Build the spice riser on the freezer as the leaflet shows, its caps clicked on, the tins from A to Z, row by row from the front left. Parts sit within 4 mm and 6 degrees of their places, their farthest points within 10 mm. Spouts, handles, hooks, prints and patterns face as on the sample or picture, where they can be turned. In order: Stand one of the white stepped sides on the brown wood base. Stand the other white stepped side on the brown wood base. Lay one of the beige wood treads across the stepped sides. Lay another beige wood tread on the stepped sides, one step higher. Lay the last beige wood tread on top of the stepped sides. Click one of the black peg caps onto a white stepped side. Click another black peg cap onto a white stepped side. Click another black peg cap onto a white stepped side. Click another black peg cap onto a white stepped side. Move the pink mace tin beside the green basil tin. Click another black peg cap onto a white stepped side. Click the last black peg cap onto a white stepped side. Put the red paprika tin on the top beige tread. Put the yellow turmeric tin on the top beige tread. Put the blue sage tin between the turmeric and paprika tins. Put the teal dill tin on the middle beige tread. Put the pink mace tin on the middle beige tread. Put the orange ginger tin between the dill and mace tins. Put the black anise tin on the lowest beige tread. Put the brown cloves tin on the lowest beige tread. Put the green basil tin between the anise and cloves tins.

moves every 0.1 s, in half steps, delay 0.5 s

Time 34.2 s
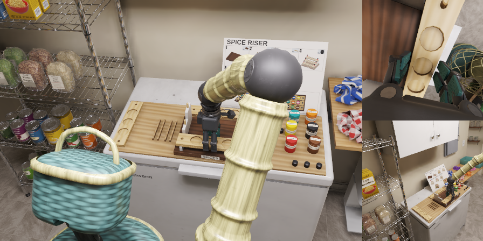C543 R510748483499600501475500403066e537614394

R429476539500464500500
R429490539500462500500
R429496539501464502500e487522547
R429502539501464502500e488526551
R429506539500464500500e482526553
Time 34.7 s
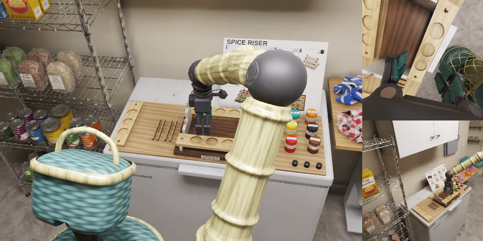C543 R498729489500600500496500400074e536611390

R428510537500464500500
R429512539501464502500
R429516539501464502500
R429518539503464501500e471536552
R429522539502464499500e472538554
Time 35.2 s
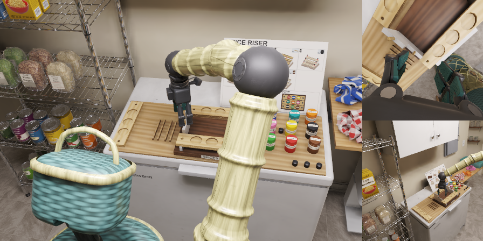C543 R481728499500600500527500404074e530617403

R431522539500464500500
R431524539501464502500
R428528537501464502500
R428530537503464501500e463546551
R428532537502464499500e462550549
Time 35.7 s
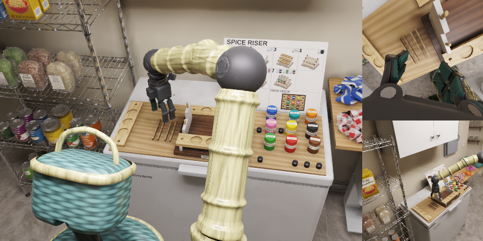C543 R462733510500600500558500419074e522626418

R431534539500464500500
R431538539501464502500
R431542539503464501500
R436544535502468499500
R446542527500474500500e464552536
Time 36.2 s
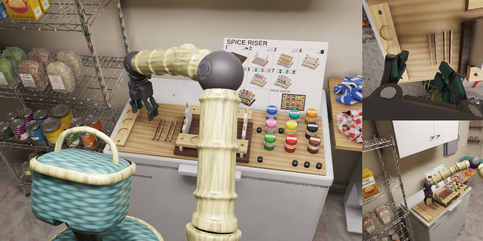C543 R441741521500600499584500446074e511638432

R460538520501480502500
R481530511503490501500
R491518505503496501500
hold
R500502500
